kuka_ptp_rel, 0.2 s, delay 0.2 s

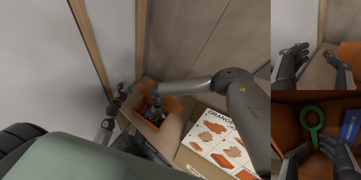R joints 91 4 -127 91 -65 -1 111, 471 -76 26, 1 -21 -98, 40 90 -19, 19, tips 0 -20 144, 23 16 146, 0 17 146, -23 17 147. L joints -21 -3 -4 127 4 -26 81, 558 216 196, 98 1 -19, 0 -100 -6, 39, tips 0 29 145, 23 -28 147, 0 -28 147, -23 -28 147. Torso joints 920. Base. Camera 129 21 717, 62 17 -77, 26 -97 0

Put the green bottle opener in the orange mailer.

R: PTP_REL {A1 2.03, A2 0.95, A3 1.49, A4 2.23, A5 -1.60, A6 0.94, A7 0.72}
R: SET_index({index_x 0.0, index_y 1.1, index_z 0.0})
L: GRIP(39.4)
